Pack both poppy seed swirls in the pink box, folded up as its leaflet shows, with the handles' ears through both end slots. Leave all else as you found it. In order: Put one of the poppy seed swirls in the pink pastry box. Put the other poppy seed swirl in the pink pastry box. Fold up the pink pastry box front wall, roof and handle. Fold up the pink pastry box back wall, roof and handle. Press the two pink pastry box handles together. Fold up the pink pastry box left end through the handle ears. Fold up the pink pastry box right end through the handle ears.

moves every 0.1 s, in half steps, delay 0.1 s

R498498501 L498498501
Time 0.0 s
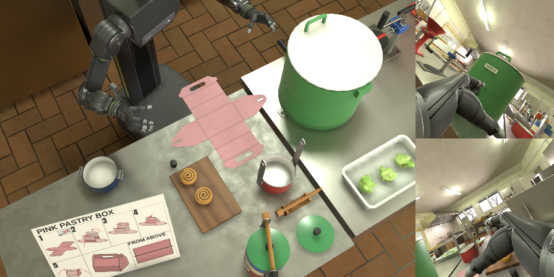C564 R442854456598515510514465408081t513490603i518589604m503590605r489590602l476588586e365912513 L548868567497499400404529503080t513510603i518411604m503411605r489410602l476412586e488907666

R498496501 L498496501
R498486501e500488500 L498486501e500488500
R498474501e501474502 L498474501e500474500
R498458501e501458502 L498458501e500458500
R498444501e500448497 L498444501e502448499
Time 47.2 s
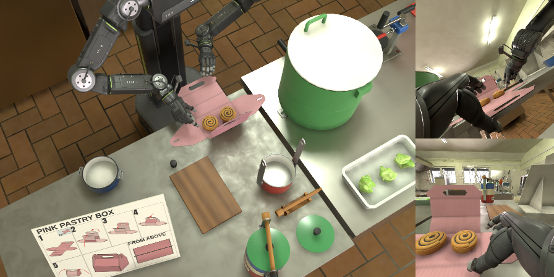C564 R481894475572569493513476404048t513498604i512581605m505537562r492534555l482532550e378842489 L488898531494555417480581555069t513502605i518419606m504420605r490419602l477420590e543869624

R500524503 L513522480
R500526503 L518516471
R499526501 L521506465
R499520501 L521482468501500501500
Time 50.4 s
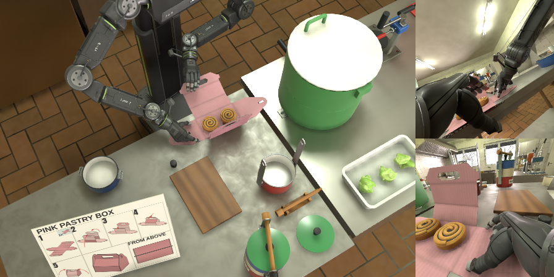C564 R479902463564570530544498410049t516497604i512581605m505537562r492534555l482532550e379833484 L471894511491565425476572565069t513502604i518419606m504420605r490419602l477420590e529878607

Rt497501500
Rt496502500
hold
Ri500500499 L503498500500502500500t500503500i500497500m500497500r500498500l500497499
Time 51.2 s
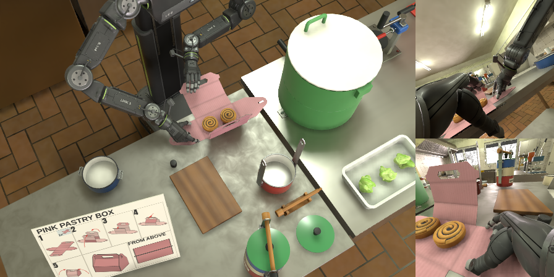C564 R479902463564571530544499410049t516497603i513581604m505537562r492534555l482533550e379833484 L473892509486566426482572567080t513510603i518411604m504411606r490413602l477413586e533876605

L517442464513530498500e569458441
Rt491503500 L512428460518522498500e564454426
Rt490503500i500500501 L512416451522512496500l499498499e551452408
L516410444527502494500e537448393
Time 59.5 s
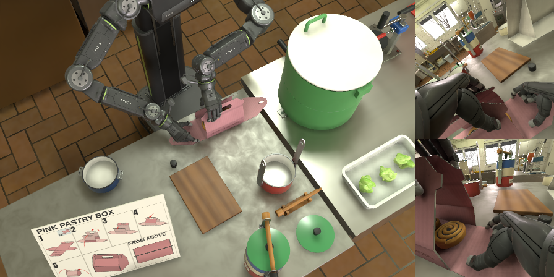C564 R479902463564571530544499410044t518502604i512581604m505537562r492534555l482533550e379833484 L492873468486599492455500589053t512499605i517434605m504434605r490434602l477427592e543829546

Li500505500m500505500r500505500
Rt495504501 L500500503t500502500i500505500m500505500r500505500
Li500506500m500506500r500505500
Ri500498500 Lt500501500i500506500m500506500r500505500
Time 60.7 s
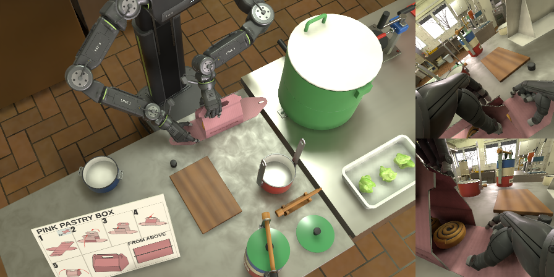C564 R479902463564571530544499410044t518502604i513580604m505537562r492534555l482533550e379833484 L492873469486599493455500589037t512504605i517455606m503453606r490453602l477427592e543828546

Rt495502500i500498501 Lt501494501i500504498m500502498r500507500l500501500
Rt495501500 Lt501491501i500503498
Lt500490501i500503499m500501499r500505500l500501500
Rt495501499 Lr500502499l500501500
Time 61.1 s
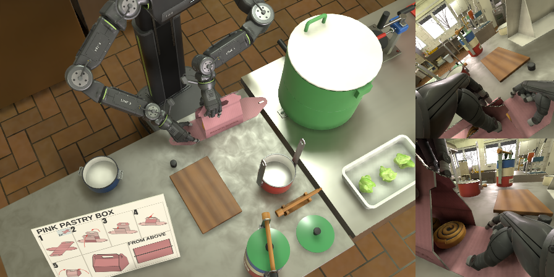C564 R479902463564571530544499410044t518502604i513580605m505537562r492534555l482533550e379833484 L492873469486599493455500589029t512499605i517459605m503456604r489458603l477428592e543828546

Lr500503498
Ri500499500 Li500502499l500501500
R502502504 Ll500501500
R502500504 Lr501502499
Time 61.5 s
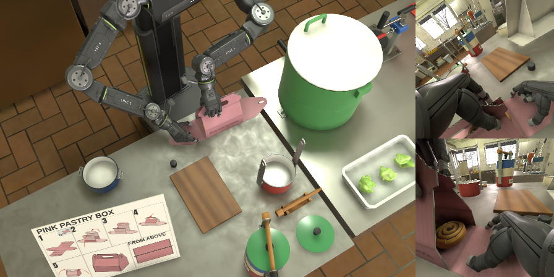C564 R479902463564571530544498410044t518502603i513580605m505537562r492534555l482533550e379833484 L492873469486599493455500589027t512498605i518460604m503457605r489459602l477429592e543828546

R502490504500502500500t495501501l500499500 Ll500501500
R502478504500504500500t495501501i500499500 Lr500501500
R499466504500506500500t495501501 Ll500501500
R497458506499508499500t498498500 L500498503500500500500t501494500m500501499
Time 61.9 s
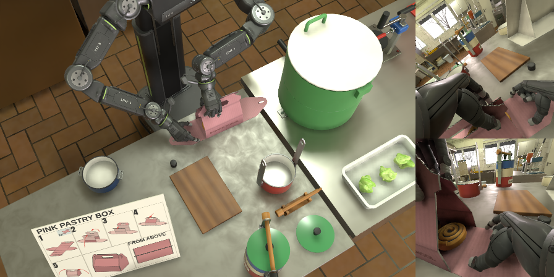C564 R479900463565571529542499409043t513503604i513579605m505537562r492534555l482532550e378831484 L492873468486599493455500589027t512498605i518460604m503457605r489459603l477430592e543828546

R497460506499508499500t500496500i500501500l500501500 Lt501493500i499502499r501502499l500501500
R499468504500506500500t501496499 Lt501492500i499503498m501501499r501503499l500501500
R500480503500504500500 Lt500491500i499505498m501502499l500501500
Lt500490500i500506498l500501500
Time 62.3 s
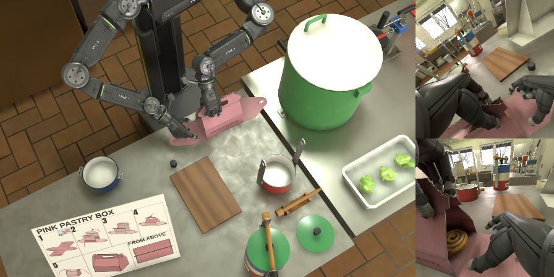C564 R479894463566571526539498408047t513499604i513580605m505537562r492534555l482533550e376828484 L492873468486599493455500589024t513496605i517460604m504458604r489459603l477431592e543828546

Rt500499500 Lt500489500i500507498m500503500l500502500
R500496503 Lt500486499i500508497m500505500r500503499
Lt500481497i499510495m500507499
Lt501479496m500507498r501503499l500502500
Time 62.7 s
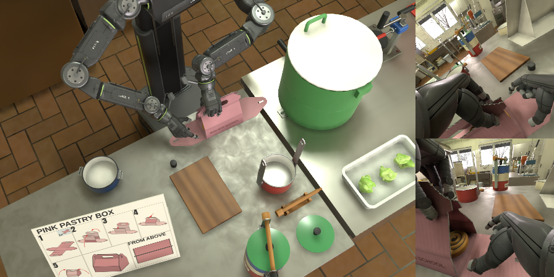C564 R479894463566571526538498408048t513498604i513580605m505537562r492534555l482533550e376828484 L492873469486599493455500589015t513490605i518464603m504462604r489462602l477433592e543828546

Lt501479496i498509495m500506498
Li499509496m501505498l500502500
L502498504t501484497i499509495m501505497l500502500
R502498504 Lt501485497i499509495
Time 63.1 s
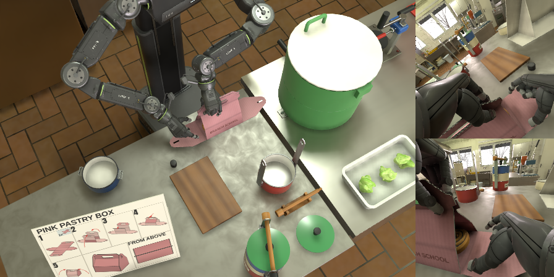C564 R479894463566571526538498408048t513498604i513580605m505537562r492534555l482533550e376828484 L492873468486599493455500589001t513480604i517467602m504466603r491464601l477435591e543828546

Lt501484496i499509495m501504497l500502500
Lt501483495m500504497r500501499
Lt501482495l500502500
Lm501505497
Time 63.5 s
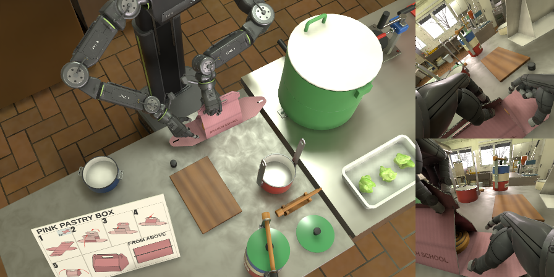C564 R479894463566571526538498408048t513498604i513580605m505537562r492534555l482533550e376828484 L492873469486599493455500589000t512479603i517467602m504467602r491464600l477437591e543828547

Ll500502500
Lr500499500
R500500503 Lt501491498i499505497m500503498
R501502501 Lt500501500i500501500m500500499r500501500l500499500
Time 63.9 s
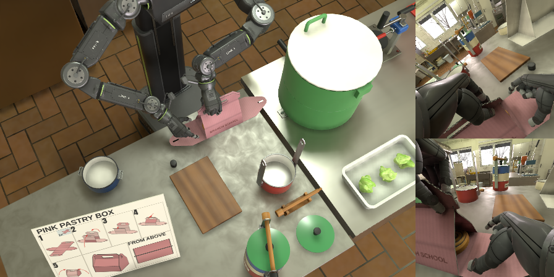C564 R479894463566571526538498408048t513498604i513580605m505537562r492534555l482533550e376828484 L492873469486599493455500589000t512479604i517467602m504467603r491464600l477439591e543828547

R500506500500498500500 Li500499500m500499500r500499500l500498500
R501512499 Lt500501500i500499501m500498500r500498500l500497500
R501516499500496500500 Lt500499499i500499500m500498499r500497500l500496500
R503518497 L499498504t500499499i500499500m500498499r500497500l500496500
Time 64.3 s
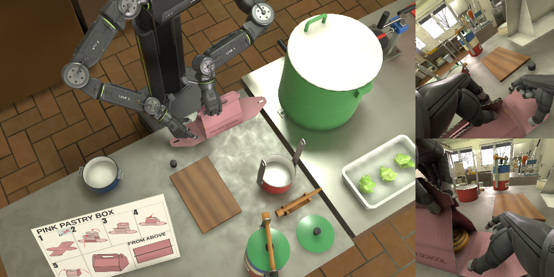C564 R479896463566571527539498408048t513498604i513580605m505537562r492534555l482533550e377829484 L492873469486599493455500589009t512485604i517464603m504463603r491462600l477436592e543828547

R501518496500496500500 Lt500502499i500487501m500486501r499487501l500492500
R501516496 L500498503t500507500i499474501m500476502r499476502l500491500e498490496
R501516499 L501498501500498500500t501509500i500469499m500473501r500481502l500492500e500484494
R501516501499498501500 L503498497t500506501i499480500m500486501l500497500e498476490
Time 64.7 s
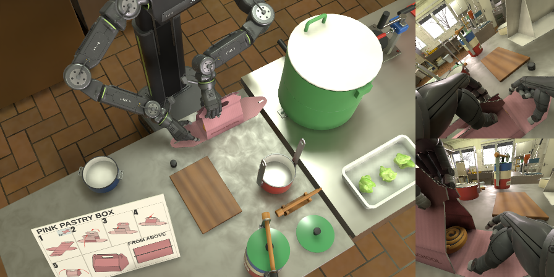C564 R480898462565570528541498409048t513498604i513580605m505537562r492534555l482533550e378831484 L492873469486599493455500589039t513492604i517440604m504441605r490442602l477425592e543827546

R501518501 L503500497500496500500t500501501i500495501r500495500l500499500e497480492
R499516501 L504498496500496500500t500492501i501503502r499496500l500505500e495480490
R500514503 L504498496500496500500t500493500e495478490
R500510503 L503498497t500498500i501500500r500501500l500505500e495478490
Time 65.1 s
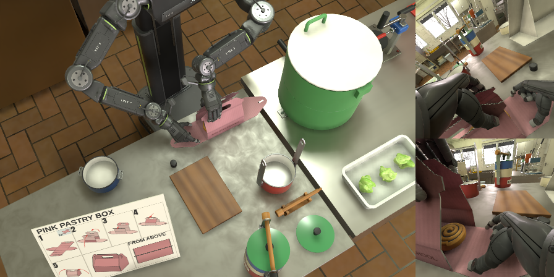C564 R480901462565571528542498409048t513498604i513580605m505537562r492534555l482533550e379833484 L493873467486599493453500588042t512490605i518435606m504436605r489436602l477429592e543824545

Rt499500500 L501498499500498500500t501492499i500503499m500502500r500504500l500508500e495484493
Lt501483497i499508498m500505499l500508500e497488494
Rt497500500 Lt502476495i499511498m500506498
Rt496500500 Lt501486497i500506499m500503499
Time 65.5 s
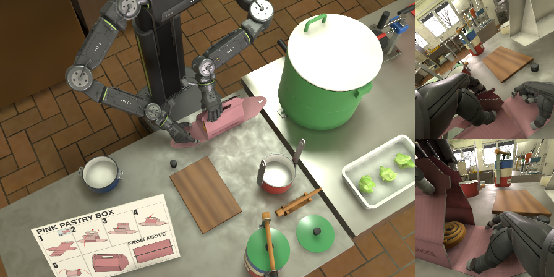C564 R479902462565571528542499409048t515498604i513580605m505537562r492534555l482533550e379833484 L493873467486599493452500588022t513476603i517442604m504440604r489440602l477437592e542821544

L501498501t500494499i500507500m500506500r500504500l500505500
Ri499500499 Lt500501501i500505500r500508500l500509500
Rt495500499 Lt499502501i500503500r500508500
Rt494500499 Li500502500m500503501r500507500l500506500
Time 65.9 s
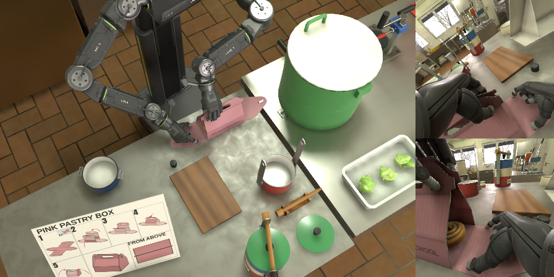C564 R479902462564571529542499409048t515498604i513580604m505537562r492534555l482533550e379833484 L493873467486599493452500588018t513476603i517445604m504445604r489446603l477445592e542821544

R502504504 Lt500502501r500502499l500504500
Rt494501500i499500500 Lr500503499
Rt493501500 Lm500502499l500502500
Lr500501500l500502500
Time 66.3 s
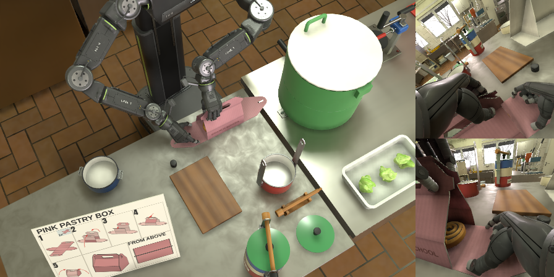C564 R479902462564571529542499409048t515498603i513581604m505537562r492534555l482533550e379833484 L493873467486599493452500588019t513479604i517447605m504447605r489447603l477449592e542821544

Lt500492498i500504499m500503499r501501500
Rt492500500 Lt501481494i500509498m500504499r501502499
Ri499500501 Lt502474489i500512496m500506498
Rt491500500 Lt502477491i500511496m500506498r500503499
Li499511496m500507498r500503499l500502500
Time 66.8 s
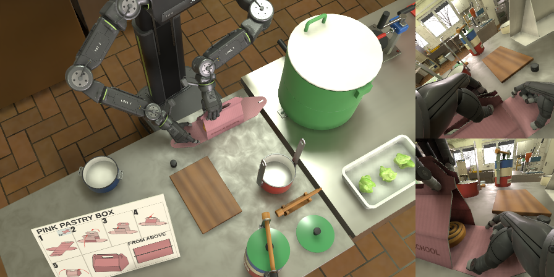C564 R479902462565571529542499409048t515498604i513581605m505537562r492534555l482533550e379833484 L493874467486599493452500588006t513469602i518451604m504450604r490449602l477451592e542821544

Ri499499500 Li499511496m500507498l500503500
Lt502484493r500502499l500503500
Rt492499499 Lt502483493i500511497m500506499l500503500
Lt503482492r500501500
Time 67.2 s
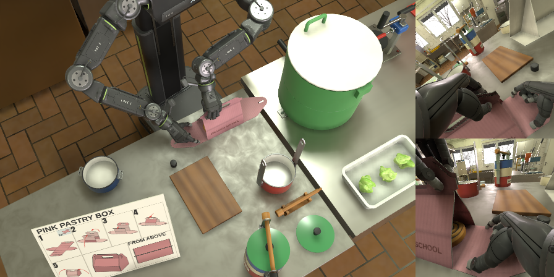C564 R479902462565571529541499409048t515499604i513581605m505537562r492534555l482533550e379833484 L493874467486599493452500588000t513467602i517454603m504454604r490452601l477454592e542821544

Rt493499499 Lt503482492i500511496m500506498l500503500
Rt493498499 Lt503481491i499512495m500507497l500503500
Lm501508497r500501500l500503500
Rt494498499 Lt503480491
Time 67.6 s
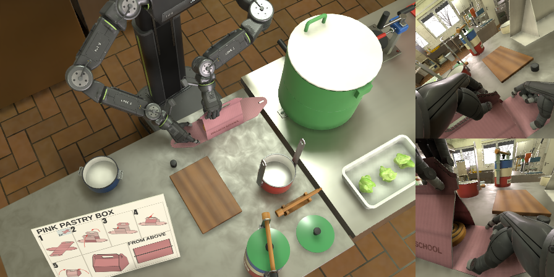C564 R479902462565571528541499409048t515498603i513581605m505537562r492534555l482533550e379833484 L493874467486599493452500588000t513467602i518455604m503455605r490452601l477457592e542821544

Ri499499499 Li499512495
hold
Rt495499500 Lt503478490m500508496r500501500l500501500
Ri499499500
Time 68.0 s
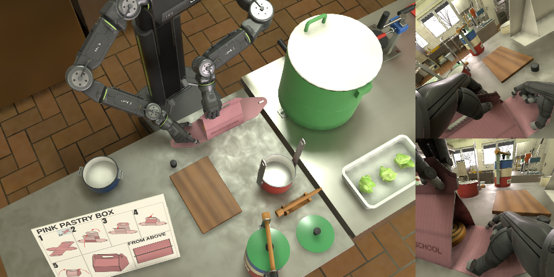C564 R480902462565571528542499409049t515498603i513581604m505537562r492534555l482533550e379833484 L493874467486599493452500588000t513467603i517456605m504456605r490454601l477458592e542821544

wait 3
Ri499499501
Rt495498500
R502496504
R502486504i499499500
R502474504e500478492
R500460503e494468492
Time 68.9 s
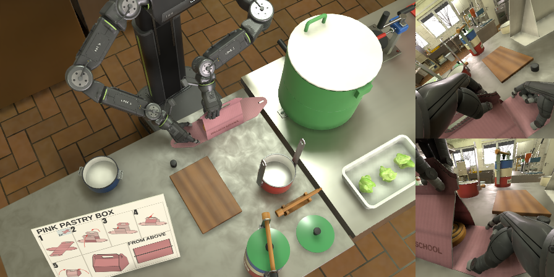C564 R480901462564571528541499409049t512497604i512580605m505537562r492534555l482533550e379832483 L493873467486599493453500588000t513467603i517455605m504455605r490454601l477458592e542821544

R500458503t501501500i501501500e494468492 Lm500509495r500501500l500501500
R500464503e495474493
R500474503
hold
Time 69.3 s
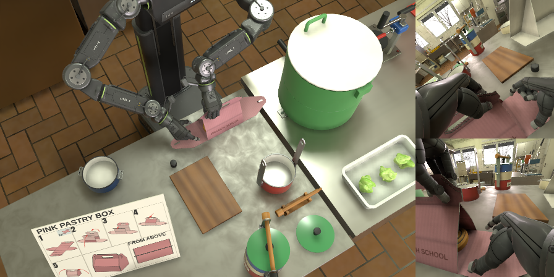C564 R480895462565571528541498409049t512497604i512580605m505537562r492534555l482533550e378828482 L493873467486599493452500588000t513466603i517455605m504456605r490455601l477459592e542821544

hold
Rt501500500
hold
hold
R501506501500498500500 Lt502485494i500509497m500507497l499500500
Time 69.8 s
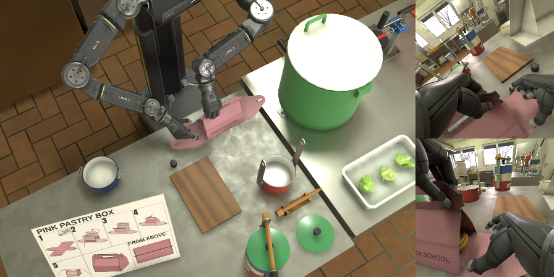C564 R480894462564571528542498409048t513498604i513580605m505537562r492534555l482533550e377827482 L493873467486599493452500588000t513466603i517455605m504456605r490455601l477459592e542821544

R503516500500496500500 Lt500495498i500503499m500502499l499500500
R504530496500494500500 Lt500501500i500499500m500499500r500499500l500499500
R505538494500492500500 Lt500501500m500498500r500498500l501498500
R504540496 L499498504500498500500t500501500i500498500m500498500r500497500l500497500
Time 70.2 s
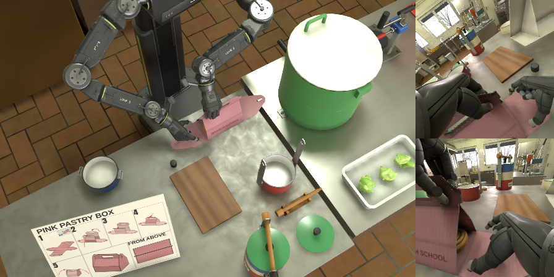C564 R480898461564571530544499410048t513498604i513580605m505537562r492534555l482533550e379829482 L493873467486599493452500588005t513470604i517453605m503453606r490454601l477459592e542821544

R501534499 Lt500500499i500499499m500498499r500497500l500497500
R500522500 L498500509500496500500t500504499i500495499m501492499r500494500l500491501
L496500510500494500500t500505500i500494499m501492499r500494501l500489500e496492496
Rt498501500 L496500510500494500500t500505500i500494499r500495501l500488499e497484494
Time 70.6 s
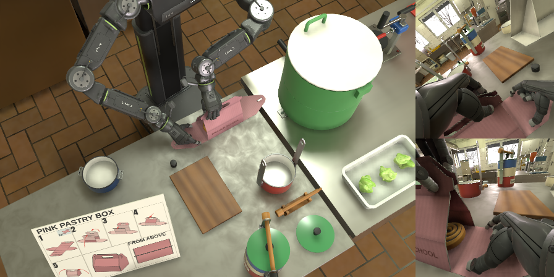C564 R480902460563571531546499411049t515497604i513581605m505537562r492534555l482533550e380832483 L492873468486599492451500587016t513475604i517447605m504446605r490447601l477450593e542821544

Rt497501500 L498500509500494500500t499504501i501496500m500499500r500497501l500492499e495482493
Lt500500501i501497500m499499500r500499500l500498500e497484494
Rt496501500 Lt500492499i500502500m499502500r500501500l500503500
Rt495501500 L500498503t501484496i500507499m500503499r500502499
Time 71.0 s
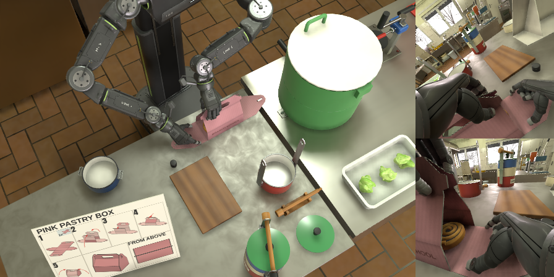C564 R480902460563571532546499411049t515498604i513581605m505537562r492534555l482533550e380832482 L492873468487599492449500586021t513477605i518443605m503444605r490444602l477445592e542818543

Ri499500500 Lt502479493i500510498m500505498r500503499
Rt494501500 Lt501485495m500505498r500503499
Ri498499499 Lt501492498m500505499r500501500l500502500
Rt493501499 Lt500497499i500503499m500501500
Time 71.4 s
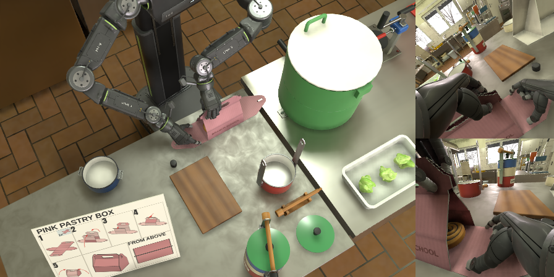C564 R480902460563571531546499411048t515498604i513581604m505537562r492534555l482533550e380832482 L492874468487599492448500586008t513469603i518448604m503447604r490447601l477447592e542818543

Lt500499500i500501500m500500501
Rt493501499 L501496501t500501500i500499500m500499500
Rt492501500 L501496501t500502500m500499500
R500504503i499498501 Lt500501500i500499500
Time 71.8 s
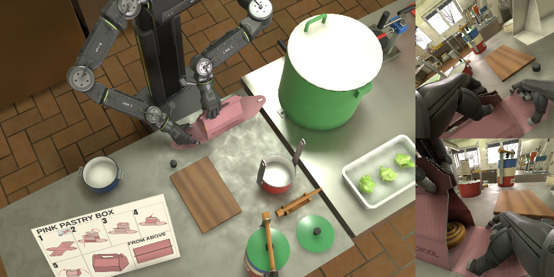C564 R480902460563571532546499411049t515497603i512581604m505537562r492534555l482533550e380832482 L492873468487599492448500586013t513473604i518447604m503446605r490446602l477448592e542818543

Rt492502500 Lt500501500r500499500
Lm500501500
Lt500499500
Lt501497500i499501500
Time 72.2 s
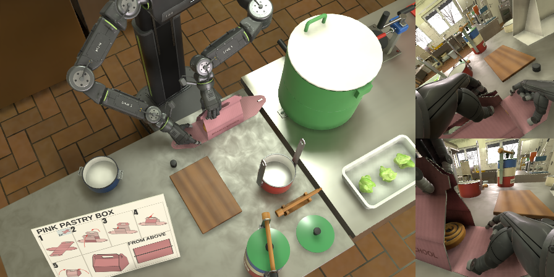C564 R480902460563571532545499411048t515498603i513581604m505537562r492534555l482533550e380832482 L492873468487599492448500586016t513475604i518446605m503445605r490445602l477448592e542818543

Lt501496499
Rt493501500 Lt501490497i500504499m500503499r500501500
Lt502482494i500509498m501505498r500502500
Rt494501500i499497501 Lt502476490i500512496m501507497r500503499
Lt502479491i499511496m500507497r500503499
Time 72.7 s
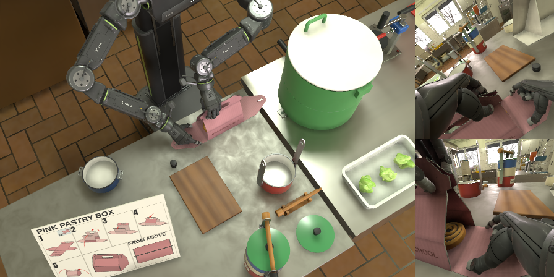C564 R480902460563571532545499411048t515498604i513581604m505537562r492534555l482533550e380832482 L492873468487599492449500586008t513469603i518449604m504447604r490446602l477448592e542818543

Li499511496m500507498l500501500
Rt494500499i499497500 Lt502486493l500502500
Lt502486494i500510497r500501500
Rt495500499 Lt502485493i500510496m500505498l500502500
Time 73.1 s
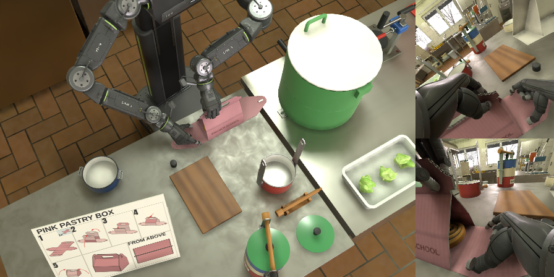C564 R480902460564571531545498411049t516498603i513581605m505537562r492534555l482533550e380833483 L492874468487599492448500586000t513464602i517452603m504452603r490449601l477450592e542818543

Lt502484493i500510496l500502500
Lm500505498r500501500l500502500
Li500511496
Rt495501501 Lm500506498l500501500
R499500504 Lt502483493r500501500
R499494504 Ll500501500
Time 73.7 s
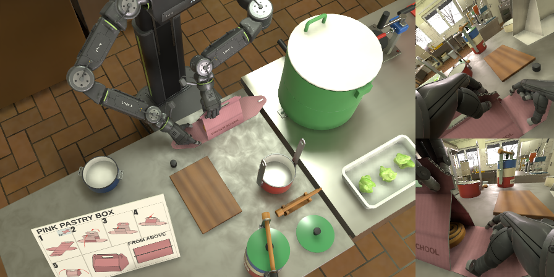C564 R480902460564571531545498411049t516497603i513581605m505537562r492534555l482533550e380833483 L492874468487599492448500586000t513465602i518453604m503453604r490450601l477453592e542818543

R499480504t495501500 Lt502481492i498511495m501506498l500502500
R500464506i499498500
R502454504i500501500 Li499513495m501507497r500501500
R500458503t501500500
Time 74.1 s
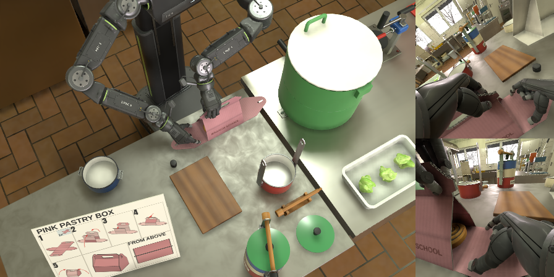C564 R480899460563571531545499411046t511498604i511578605m505537562r492534555l482533550e379829482 L492873468487599492448500586000t512464603i516453604m504452605r490451601l477454592e542818543

R500470503i501502500 L500498503
R500482503
Lt503480491m500508497r500501500l500501500
hold
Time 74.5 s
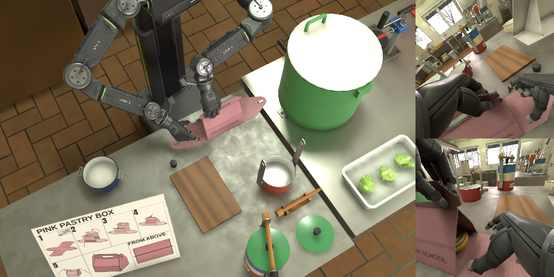C564 R480894460563571531545499411047t512499604i512580605m505537562r492534555l482533550e379826481 L492873468487599492448500586000t513465603i518454605m504453604r490451601l477455592e542818543

hold
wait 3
L500500506i498513494r500502500
hold
hold
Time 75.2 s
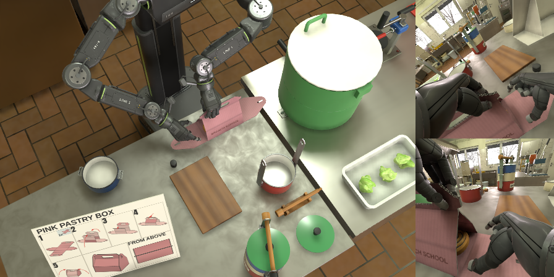C564 R480894460563571531545499411047t512499604i512580605m505537562r492534555l482533550e379826481 L492873468487599492449500586000t513465604i516453605m504453605r489452602l477456592e542818543

hold
R491496498497504497500 L502498504499500501500i502514494r500502499
R480494490494508495500 L502496507
R459490477488518492500 L503492508497502503500
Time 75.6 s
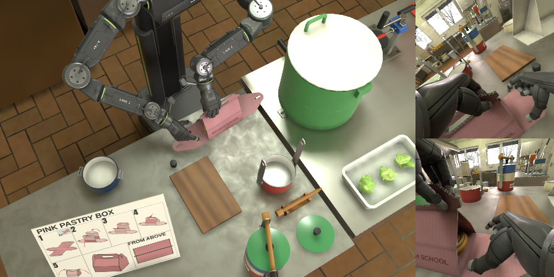C564 R480894460564571530545498411047t512499604i512580605m505537562r492534555l482533550e377827482 L492873468486599492449500586000t514465604i519454605m504454605r489454601l477456592e542818543

R440488468484526488500 L503490511496504504500
R427486458480530487500 L505488512496506507500t500479490i496512494m500506497
R420484455478534486500 L505488515495506509500
R420482452478534486500e455502543 L506488514495506509500
